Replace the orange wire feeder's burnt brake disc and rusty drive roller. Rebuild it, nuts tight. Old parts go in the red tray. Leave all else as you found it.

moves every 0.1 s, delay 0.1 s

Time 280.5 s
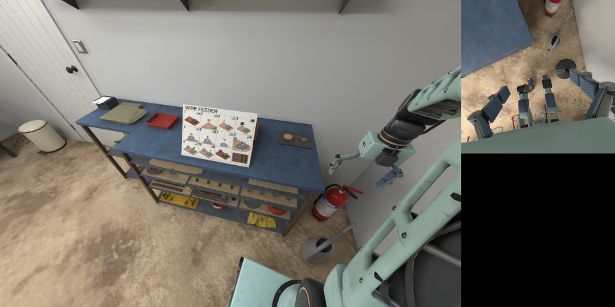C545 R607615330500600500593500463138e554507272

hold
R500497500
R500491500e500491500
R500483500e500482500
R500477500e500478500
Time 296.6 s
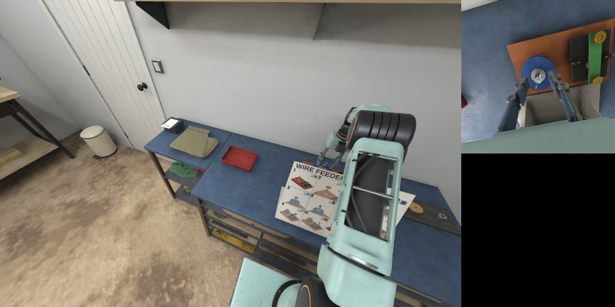C545 R623654383500600500589500455050e576552316

R500500500500554501500
R501500500500555500500
R500500501500555500500e487505508
R500501500500555500500
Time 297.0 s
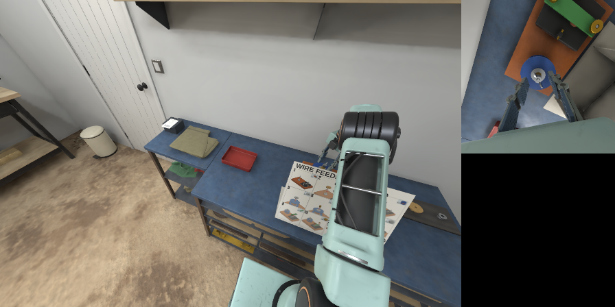C545 R623654383500600500517500401050e570554320

R499501500500554500500
R500500500500554500500
R500500500500555500500
R500500500500554500500
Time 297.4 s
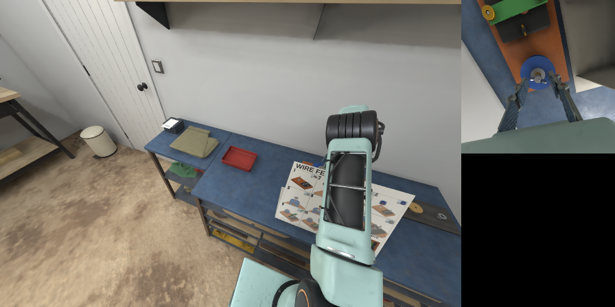C545 R623654383500600500438500421050e566556322

R500500500500554500500
R500500500500555500500
R500501500500555500500
R499501500500553500500
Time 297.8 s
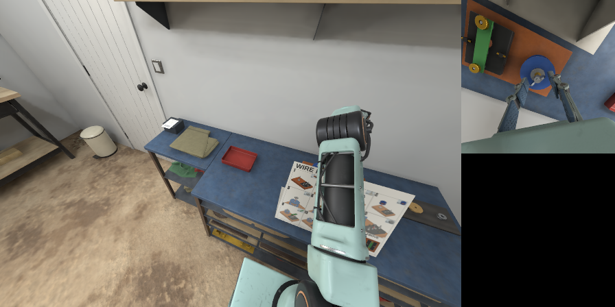C545 R623654383500600500400500493050e563559324

R500500500500544500500
R500500500500531500500
R500500500500517500500
R499500500500506500500
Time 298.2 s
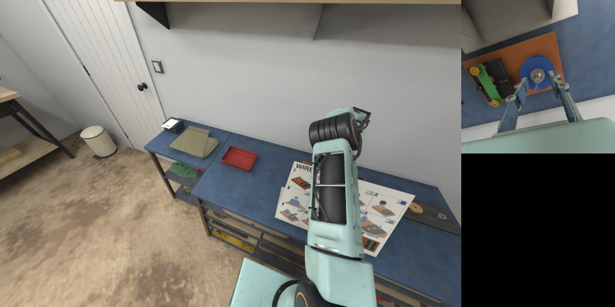C545 R623655383500600500413500549050e562560325

hold
hold
R501500500500499500460
R501500500500499500460
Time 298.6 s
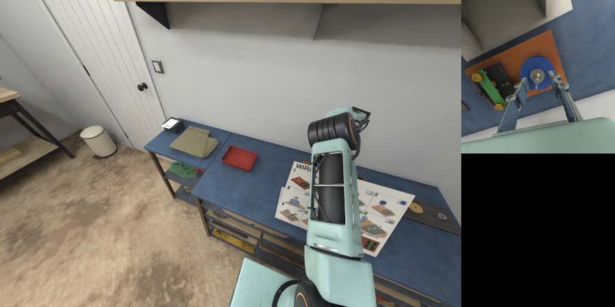C545 R623654383500600500414500551050e562560325

R500500500500500500460
R500500500500500500460
R500500500
hold
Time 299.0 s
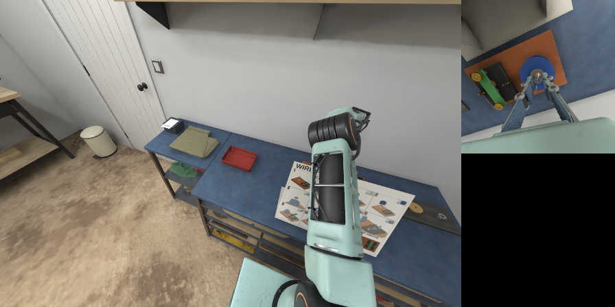C545 R623654383500600500414501551016e562560325

hold
hold
R499500501500498500500
R499500501500488500500
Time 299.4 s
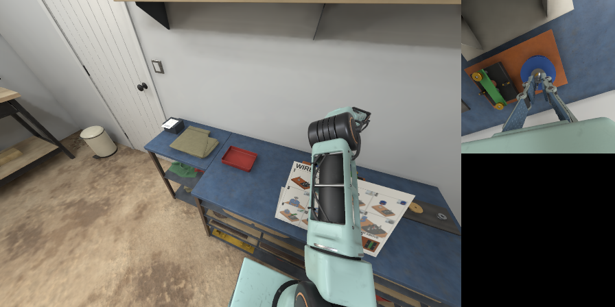C545 R623655383500600500414501551015e562560325

R499500501500475501500e502499498
R499500501500461500500
R499500501500450500500
R499500501500446500500
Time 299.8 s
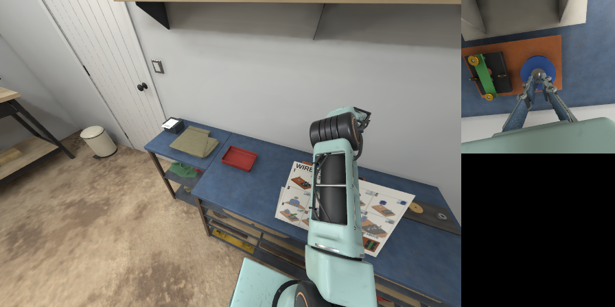C545 R623654383501600500400501508015e563559324

R499500501500445500500
R499500501500445501500
R499499501500444501500
R499499501500444500500
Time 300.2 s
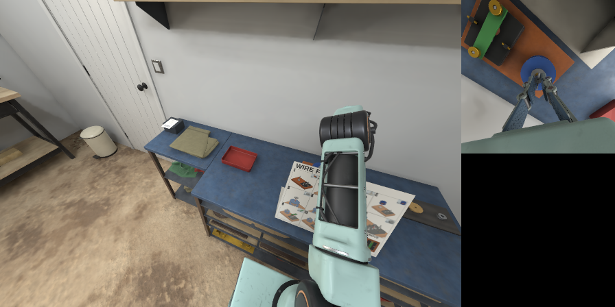C545 R623654383500600500427500432015e567556322

R499499501500445500500e506495495
R499499500500445500500
R499499500500444500500
R499499500500444500500
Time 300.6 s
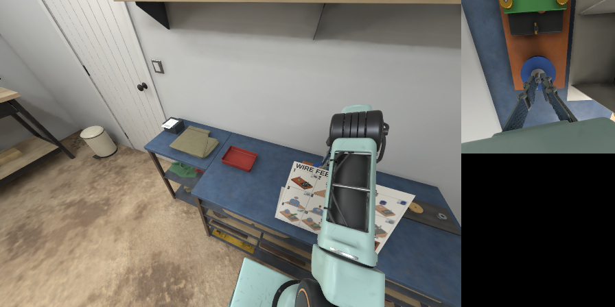C545 R623654383501600500491500400015e569554320

R499499500500444500500
R499499500500445500500
R499499500499445500500
R499499500499444500500
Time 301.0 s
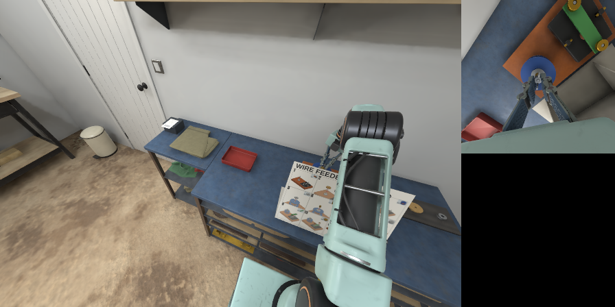C545 R623654383500600500576500435015e575552316

R499499500500445500500
R499499500500446500500
R499499500500445500500
R500499500500445500500e507499495
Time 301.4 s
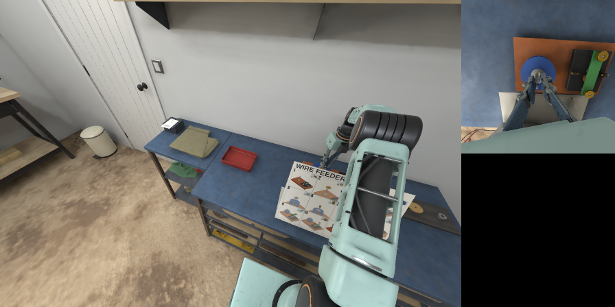C545 R623654383500600500600500502015e578552314

R500499500500445500500
R500499500500445499500
R500499500500446499500
R500499500500445500500
